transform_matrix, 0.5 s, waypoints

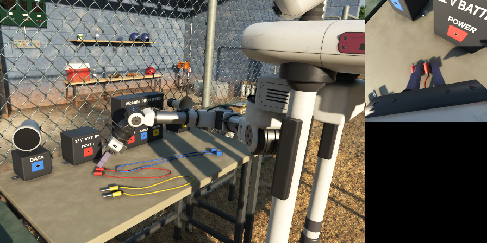R 807 181 37, 39 42 -82, 74 -67 1, 27. Base. Camera -82 725 500, 64 -72 -28, -74 -67 4
matrix: 0.547 0.742 0.388 0.807 0.612 -0.670 0.420 0.181 0.571 0.008 -0.821 0.037; gripper: 0.027
base: 0.000 0.000 0.000

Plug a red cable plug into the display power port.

matrix: 0.549 0.742 0.384 0.808 0.608 -0.670 0.426 0.180 0.574 -0.001 -0.819 0.016
